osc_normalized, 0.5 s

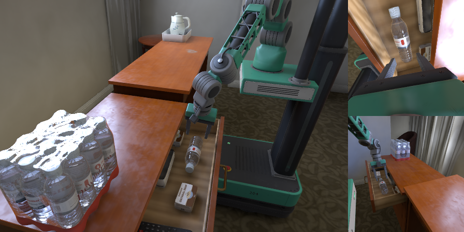R 340 418 690, 9 -29 -95, 100 1 9, 67. Camera 267 1168 1228, 19 -83 -52, -97 -24 3

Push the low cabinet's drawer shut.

[-0.554, 0.116, 0.154, 0.180, -0.334, 0.066, 0.92]
